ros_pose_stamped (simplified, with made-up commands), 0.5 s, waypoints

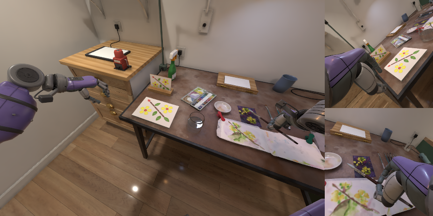R 314 -547 118, 18 6 -98, 37 -93 1, 0, tips 18 37 106, 19 54 107, 6 45 63, -10 43 56. L 618 132 190, 13 -25 -96, -45 85 -28, 32, tips 15 -23 124, 21 -70 126, 4 -70 125, -13 -71 122. Base. Camera 175 -22 522, 66 -19 -72, -28 -96 0
right_pose: {position: {x: 0.3138, y: -0.5465, z: 0.1179}, orientation: {x: -0.978, y: -0.187, z: -0.092, w: 0.011}}
right_gripper: {position: 0.0000}
right_thumb: {thumb_x: 0.0179, thumb_y: 0.0373, thumb_z: 0.1060}
right_index: {index_x: 0.0189, index_y: 0.0541, index_z: 0.1075}
right_middle: {middle_x: 0.0064, middle_y: 0.0445, middle_z: 0.0630}
right_ring: {ring_x: -0.0100, ring_y: 0.0427, ring_z: 0.0558}
left_pose: {position: {x: 0.6184, y: 0.1321, z: 0.1898}, orientation: {x: -0.240, y: 0.960, z: -0.139, w: 0.034}}
left_gripper: {position: 0.0318}
left_thumb: {thumb_x: 0.0149, thumb_y: -0.0234, thumb_z: 0.1244}
left_index: {index_x: 0.0213, index_y: -0.0703, index_z: 0.1257}
left_middle: {middle_x: 0.0040, middle_y: -0.0701, middle_z: 0.1252}
left_ring: {ring_x: -0.0126, ring_y: -0.0708, ring_z: 0.1216}
base: {forward: 0.0000, left: 0.0000, turn_left: 0.000}

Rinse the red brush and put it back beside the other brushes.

right_pose: {position: {x: 0.3144, y: -0.5468, z: 0.1177}, orientation: {x: -0.978, y: -0.188, z: -0.093, w: 0.011}}
right_thumb: {thumb_x: 0.0189, thumb_y: 0.0484, thumb_z: 0.1011}
right_index: {index_x: 0.0219, index_y: 0.0407, index_z: 0.0972}
right_middle: {middle_x: 0.0064, middle_y: 0.0446, middle_z: 0.0630}
right_ring: {ring_x: -0.0100, ring_y: 0.0428, ring_z: 0.0557}
left_pose: {position: {x: 0.6193, y: 0.1316, z: 0.1896}, orientation: {x: -0.240, y: 0.960, z: -0.139, w: 0.034}}
left_thumb: {thumb_x: 0.0150, thumb_y: -0.0237, thumb_z: 0.1244}
left_middle: {middle_x: 0.0040, middle_y: -0.0702, middle_z: 0.1252}
left_ring: {ring_x: -0.0127, ring_y: -0.0707, ring_z: 0.1215}
base: {forward: 0.0131, left: -0.0759, turn_left: 0.034}
